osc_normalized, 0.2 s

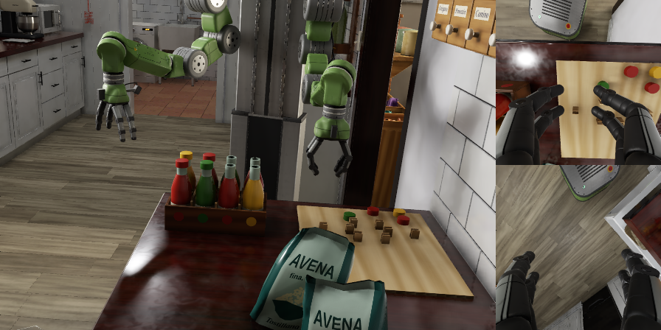R 418 -350 164, 0 0 -100, 49 87 0, 126, tips 18 -74 147, 18 74 147, -18 74 147, -18 -74 147. L 420 308 145, 0 -1 -100, -25 97 -1, 44, tips 19 30 147, 18 -30 146, -18 -30 146, -18 30 147. Base. Camera 1736 460 604, -91 -26 -33, -30 95 6

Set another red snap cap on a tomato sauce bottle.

[0.000, 0.000, 0.000, 0.000, 0.000, 0.000, -1.00, 0.000, 0.000, 0.000, 0.000, 0.000, 0.000, 0.000, 0.000, 0.000, 0.000, 0.000, 0.000, -0.107, 0.237, -0.153, 0.000, 0.000, 0.000, 0.30, 0.000, 0.000, 0.000, 0.000, 0.000, 0.000, 0.000, 0.000, 0.000, 0.000, 0.000, 0.000, 0.000, 0.000, 0.000]
